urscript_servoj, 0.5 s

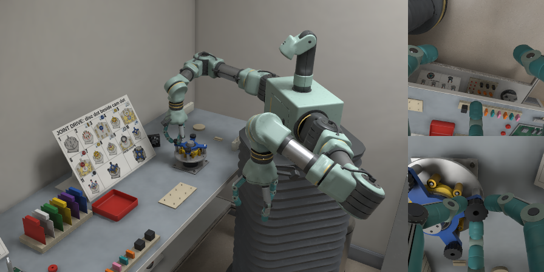R joints 97 61 -98 119 -122 105 -81, 419 -303 120, 0 0 -100, 28 -96 1, 23, tips 0 -19 146, 17 9 146, -17 10 146. L joints 108 78 -78 123 -129 147 81, 327 392 268, 0 0 -100, 1 100 0, 92, tips 0 54 147, 47 -27 147, -46 -27 146. Torso joints 329. Base. Camera 731 1304 1004, -23 -85 -47, -97 25 1
servoj([1.6895, 1.0644, -1.7102, 2.0846, -2.1227, 1.8283, -1.4143]) # right
rq_move(214) # right
set_thumb([0.000, -0.019, 0.146]) # right
set_index([0.017, 0.009, 0.146]) # right
set_middle([-0.017, 0.010, 0.146]) # right
servoj([1.8824, 1.3582, -1.3591, 2.1530, -2.2452, 2.5581, 1.4065]) # left
rq_move(91) # left
set_thumb([0.000, 0.054, 0.147]) # left
set_index([0.047, -0.027, 0.147]) # left
set_middle([-0.046, -0.027, 0.146]) # left
set_torso([0.329])
set_base([0.000, 0.000, 0.0000])

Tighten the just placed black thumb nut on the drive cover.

servoj([1.5516, 1.0667, -1.5313, 2.0822, -2.2056, 1.9430, -0.2251]) # right
rq_move(240) # right
set_thumb([0.000, -0.012, 0.143]) # right
set_index([0.005, 0.005, 0.141]) # right
set_middle([-0.008, 0.003, 0.141]) # right
rq_move(90) # left
set_middle([-0.047, -0.027, 0.146]) # left
set_base([0.000, 0.000, 0.0001])
